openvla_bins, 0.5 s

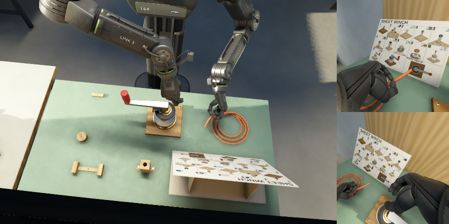R 41 -64 827, 28 13 95, -2 99 -13, 23, tips 13 22 105, 20 57 106, 6 57 105, -8 34 55, -18 33 50. L 188 17 1024, -56 69 46, -65 -71 27, 0, tips 15 -38 90, 15 -53 91, 6 -37 56, -9 -35 49, -18 -34 45. Camera 1819, 4 -41 -91

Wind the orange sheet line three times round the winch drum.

154 169 145 165 181 118 72 128 128 128 128 128 128 128 128 128 128 128 128 128 128 128 121 128 96 107 123 196 1 128 128 128 128 128 128 128 128 128 128 128 128 128 128 128
